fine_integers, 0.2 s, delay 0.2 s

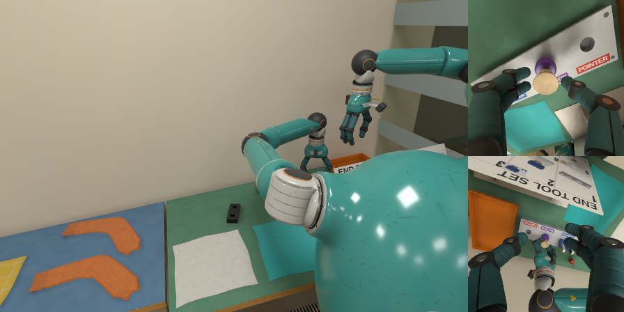R 374 -57 1134, 1 1 -100, -51 86 1, 52, tips 0 -35 145, 12 35 147, -12 34 146. L 525 20 906, -1 -1 -100, -35 -94 1, 43, tips 0 30 145, 12 -30 147, -12 -30 147. Base. Camera -438 358 1535, 89 -1 -46, -7 -99 -10
37369,-5697,113434,-8367,30197,153,5250,0,-3510,14506,1152,3453,14652,-1151,3446,14649,52459,1954,90614,30808,-5629,-170,4309,0,3047,14501,1152,-2966,14668,-1152,-2979,14666,0,0,0

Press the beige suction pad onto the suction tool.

37369,-5696,113420,-8367,30199,154,5296,0,-3538,14510,1152,3497,14660,-1151,3396,14676,52501,1966,89762,30811,-5627,-152,4168,0,2903,14549,1152,-2771,14664,-1152,-2791,14666,-2,-17,1
